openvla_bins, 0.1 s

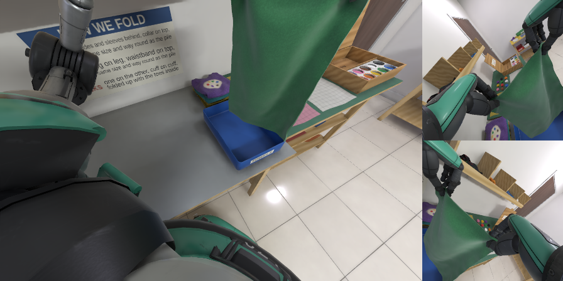R 220 -232 210, 12 28 95, 17 -95 26, 0, tips 16 40 125, 23 53 126, 3 48 124, -13 47 122, -27 48 110. L 62 -306 276, 32 38 87, -71 70 -4, 0, tips 18 -40 125, 21 -52 126, 6 -49 126, -12 -47 122, -28 -49 109. Base. Head 32 49. Camera 528, -5 -59 -80

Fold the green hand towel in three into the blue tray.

128 128 128 128 128 128 0 128 128 128 128 128 128 128 128 128 128 128 128 128 128 128 128 128 128 128 128 128 0 128 128 128 128 128 128 128 128 128 128 128 128 128 128 128 127 129 119 128 128
